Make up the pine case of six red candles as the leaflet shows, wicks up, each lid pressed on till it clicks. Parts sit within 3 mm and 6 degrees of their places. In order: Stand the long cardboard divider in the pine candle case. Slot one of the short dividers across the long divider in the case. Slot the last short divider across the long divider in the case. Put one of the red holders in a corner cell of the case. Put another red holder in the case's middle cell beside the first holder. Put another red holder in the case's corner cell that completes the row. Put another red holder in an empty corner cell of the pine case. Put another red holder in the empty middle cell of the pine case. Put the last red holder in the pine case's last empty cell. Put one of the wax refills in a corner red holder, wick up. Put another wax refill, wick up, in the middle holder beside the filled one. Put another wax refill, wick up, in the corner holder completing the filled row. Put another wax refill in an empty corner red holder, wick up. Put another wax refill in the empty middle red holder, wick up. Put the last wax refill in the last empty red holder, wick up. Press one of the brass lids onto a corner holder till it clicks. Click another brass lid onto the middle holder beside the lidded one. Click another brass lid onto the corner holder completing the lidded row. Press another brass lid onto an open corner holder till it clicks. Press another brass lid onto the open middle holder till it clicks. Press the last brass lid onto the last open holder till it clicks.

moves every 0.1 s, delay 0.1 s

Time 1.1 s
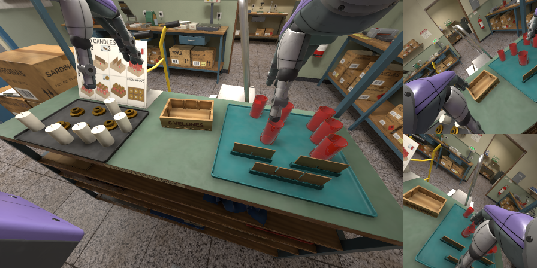C545 R531528302500600500532500595096t515488623i521606624m504606625r487607622e594491254 L460522315500600500468500405096t515512623i521394624m504394625r487393622e385496264

hold
R500497500e500501502 L500497500
R500490499e500501506 L500490499e500486494
R500482499501500500500e499496507 L500482499501500500500e500474489
R500475499e498490505 L500475499e501468487
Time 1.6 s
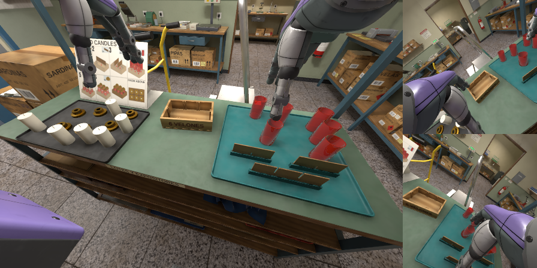C545 R531527302500600500532500595096t515488623i521606624m504606625r487607622e594494255 L460521315501600500468501405096t515512623i521394624m504394625r487393622e385497264

R499471499e496486503 L500471499e502466488
R499476500e497485501 L499476499e501470490
R500477500e497483499 L499477500e500471491
R500480500500500499500e498484498 L500480500e500472492
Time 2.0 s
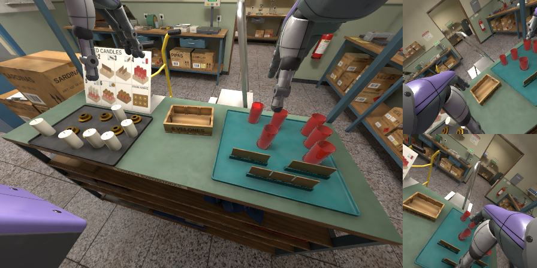C545 R532526305500600501533499595096t515488623i521606624m504606625r487607622e594498259 L461519318500600501468501405096t515512623i521394624m504394625r487393622e387492262

R500483500e498486498 L501482500e501473492
R500485500500500500500e498488498 L500484501e501473492
R501488501e499489497 L500488501e501473493
R501497502499500501500e500495498 L501497502499500500500e501480497
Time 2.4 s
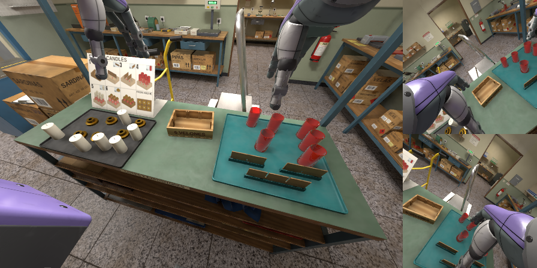C545 R533527309500600501532499595096t515488623i521606624m504606625r487607622e594501262 L462521321500600501468501405096t515512623i521394624m504394625r487393622e389489262

Re500501500 L501502502e501492500
hold
R500499500
hold
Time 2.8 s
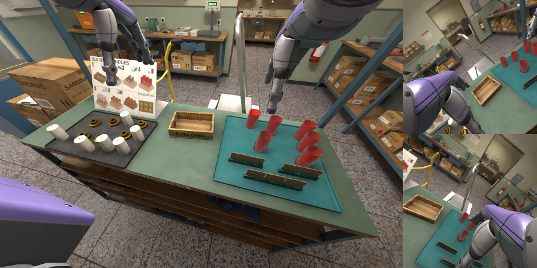C545 R534531311500600500532500595096t515488623i521606624m504606625r487607622e595504263 L463524323500600500468500405096t515512623i521394624m504394625r487393622e390487263

hold
L499499501
L496499502500499499500
L491498503501498499500
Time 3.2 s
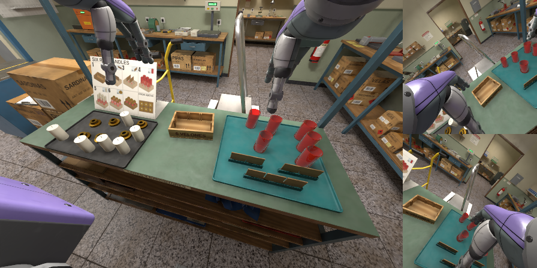C545 R534531311500600500532500595096t515488623i521606624m504606625r487607622e595504263 L463524324501600500468500405096t515512623i521394624m504394625r487393622e390487263

L485498505501496498500e493508494
L480497507501495498500e491510492
L477497508502495497500e489515492
L475499508502495497500e488519493
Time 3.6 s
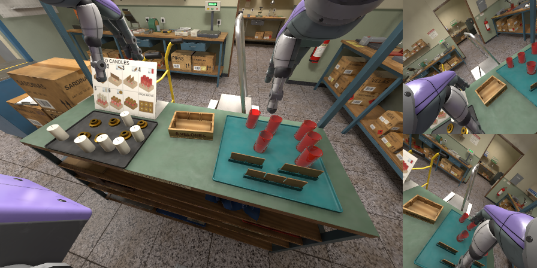C545 R534531311500600500532500595096t515488623i521606624m504606625r487607622e595504263 L456523326504600502473503404096t515512623i521394624m504394625r487393622e387492261

L473502509501494496500e488523494
L473504510500495496500e489525497
L474506510500496496500e490527499
L477508511500496496500e491528502
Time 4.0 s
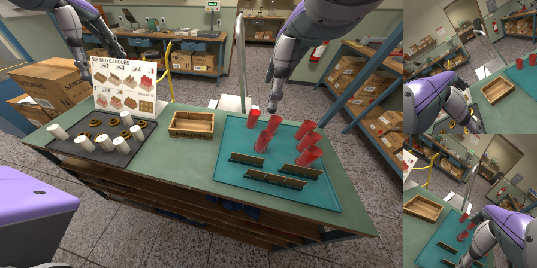C545 R534531311500600500532500595096t515488623i521606624m504606625r487607622e595504263 L445524330510599503481505402096t515512623i521394624m504394625r487393622e381502259

L481512512499497497500e494529507
L487513512498499497500e496530511
L492514513498501498500e499528515
L498512513499502500500e502524519
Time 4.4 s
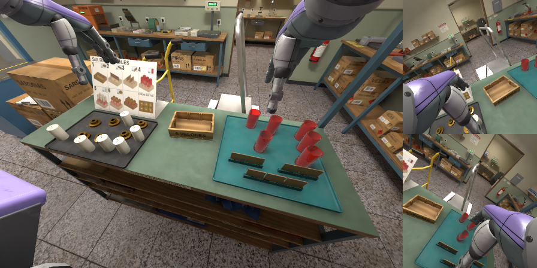C545 R534531311500600500532500595096t515488623i521606624m504606625r487607622e595504263 L438529335516599502484505401096t515512623i521394624m504394625r487393622e378515261

L503513513499503501500e504521522
L507510513499504502500
L510508513499505503500
Re500500501 L512506513499505504500e510508524
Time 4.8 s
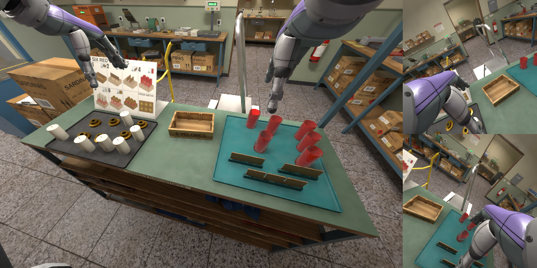C545 R534530311500600500532500595096t515488623i521606624m504606625r487607622e595504263 L440535342514599499478502403096t515512623i521394624m504394625r487393622e381525273

Re500501501 L512503512500505505500e510503521
L512500510501505505500e509499519
L512500508501504506500e509499518
L509497507501503505500e508496514
